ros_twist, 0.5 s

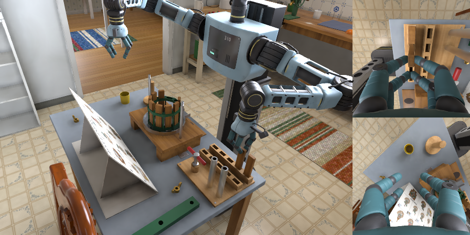R 503 -247 291, 0 0 -100, -81 59 0, 36, tips 19 -26 131, 19 26 131, -19 26 131, -19 -26 131. L 320 363 117, 0 0 -100, 100 0 0, 6, tips 19 11 130, 19 -11 130, -19 -6 129, -19 4 128. Base. Camera 908 786 734, -47 -66 -59, -83 56 4

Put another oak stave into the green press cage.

right_twist: {linear: {x: 0.000, y: 0.000, z: 0.000}, angular: {x: 0.00, y: 0.00, z: 0.00}}
right_gripper: {position: 0.037}
right_thumb: {thumb_x: 0.000, thumb_y: 0.000, thumb_z: 0.000}
right_index: {index_x: 0.000, index_y: 0.000, index_z: 0.000}
right_middle: {middle_x: 0.000, middle_y: 0.000, middle_z: 0.000}
right_ring: {ring_x: 0.000, ring_y: 0.000, ring_z: 0.000}
left_twist: {linear: {x: 0.024, y: -0.141, z: 0.162}, angular: {x: 0.00, y: 0.00, z: 0.00}}
left_gripper: {position: 0.000}
left_thumb: {thumb_x: 0.000, thumb_y: -0.002, thumb_z: 0.000}
left_index: {index_x: 0.000, index_y: 0.001, index_z: 0.001}
left_middle: {middle_x: 0.000, middle_y: 0.002, middle_z: 0.000}
left_ring: {ring_x: 0.000, ring_y: 0.000, ring_z: 0.002}
cmd_vel: {linear: {x: 0.000, y: 0.000}, angular: {z: 0.000}}
